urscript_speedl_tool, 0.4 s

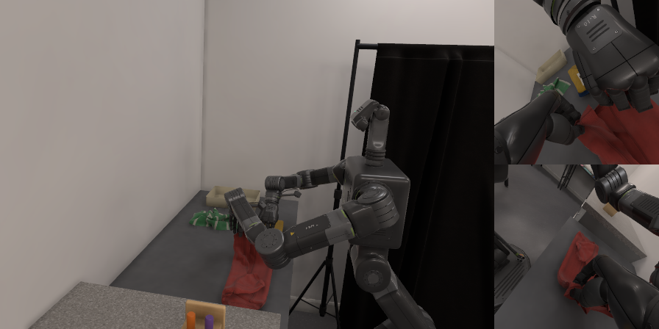R 134 651 1310, 0 100 3, -25 3 -97, 2, tips 12 39 125, 16 56 125, 4 56 125, -13 52 123, -27 52 110. L 11 650 1330, 0 100 4, -13 4 -99, 1, tips 14 -35 125, 21 -51 126, 3 -51 127, -13 -47 121, -27 -49 110. Base. Camera 760, 1 26 97, 100 -6 0

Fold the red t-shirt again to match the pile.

speedl(in_tool([0.006, 0.067, -0.067, 0.06, 0.00, 0.00]), a=5) # right
rq_move(255) # right
set_thumb([0.000, 0.000, 0.000]) # right
set_index([0.000, 0.000, 0.000]) # right
set_middle([0.000, 0.000, 0.000]) # right
set_ring([0.000, 0.000, 0.000]) # right
set_little([0.000, 0.000, 0.000]) # right
speedl(in_tool([-0.003, 0.065, -0.067, 0.04, 0.00, 0.00]), a=5) # left
rq_move(255) # left
set_thumb([0.000, 0.000, 0.000]) # left
set_index([0.000, 0.000, 0.000]) # left
set_middle([0.000, 0.000, 0.000]) # left
set_ring([0.000, 0.000, 0.000]) # left
set_little([0.000, 0.000, 0.000]) # left
set_base([0.000, 0.000, 0.000])
